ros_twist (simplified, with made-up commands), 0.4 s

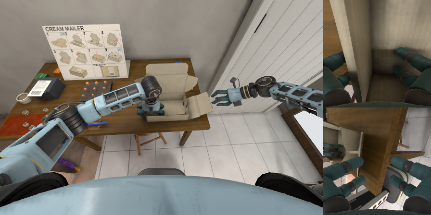R 487 -276 56, 16 71 -69, 23 -71 -67, 41, tips 19 -28 113, 19 29 113, -19 28 113, -19 -28 112. L 434 59 10, 2 9 -100, 5 -99 -9, 60, tips 18 38 120, 19 -38 120, -19 -38 120, -19 37 120. Base. Head 0 58. Camera 118 -1 581, 53 0 -85, 0 -100 0

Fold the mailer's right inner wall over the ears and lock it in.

right_twist: {linear: {x: -0.005, y: 0.096, z: 0.052}, angular: {x: -0.05, y: -0.06, z: -0.02}}
right_gripper: {position: 0.041}
right_thumb: {thumb_x: 0.000, thumb_y: 0.000, thumb_z: 0.000}
right_index: {index_x: 0.000, index_y: 0.000, index_z: 0.000}
right_middle: {middle_x: 0.000, middle_y: 0.000, middle_z: 0.000}
right_ring: {ring_x: 0.000, ring_y: 0.000, ring_z: 0.000}
left_twist: {linear: {x: 0.000, y: 0.000, z: 0.000}, angular: {x: 0.00, y: 0.00, z: 0.00}}
left_gripper: {position: 0.059}
left_thumb: {thumb_x: 0.000, thumb_y: 0.000, thumb_z: 0.000}
left_index: {index_x: 0.000, index_y: 0.000, index_z: 0.000}
left_middle: {middle_x: 0.000, middle_y: 0.000, middle_z: 0.000}
left_ring: {ring_x: 0.000, ring_y: 0.003, ring_z: -0.002}
cmd_vel: {linear: {x: 0.000, y: 0.000}, angular: {z: 0.000}}
head: {pan: 0.00, tilt: 0.00}
